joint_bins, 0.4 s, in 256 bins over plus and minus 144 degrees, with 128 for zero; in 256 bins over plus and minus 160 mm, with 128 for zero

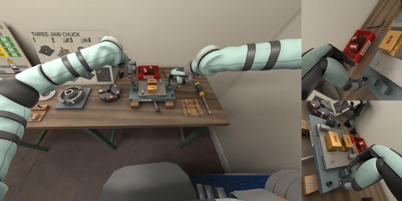R joints 110 76 -104 119 88 -42 52, 503 -158 133, -1 3 -100, 82 57 1, 21, tips 13 16 105, 12 63 106, 5 37 62. L joints 84 43 -60 93 83 -83 71, 591 40 134, -1 -4 -100, -93 37 0, 22, tips 12 -16 104, 12 -63 105, 6 -37 62. Torso joints 216. Base. Camera 156 -9 489, 59 -7 -80, -9 -100 1

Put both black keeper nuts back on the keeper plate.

128 129 127 129 131 129 120 68 128 128 128 128 128 128 128 128 128 128 127 128 125 129 129 122 68 128 128 128 128 128 128 128 128 128 129 128 128 128
